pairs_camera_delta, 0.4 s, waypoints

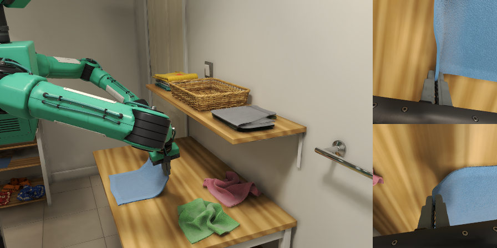R -79 194 1305, 7 82 58, -92 28 -29, 3. L -175 123 1539, 22 96 18, -91 27 -30, 3. Base. Camera 679, -2 -95 -30

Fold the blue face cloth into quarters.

R: position x=-43 y=-7 z=-20 rotation rx=+0.3 ry=+0.4 rz=-1.1 grip=+1 | L: position x=-41 y=-9 z=-18 rotation rx=+0.9 ry=+0.4 rz=-1.4 grip=-3 | base forward=+0 left=+0 turn_left=+0.0
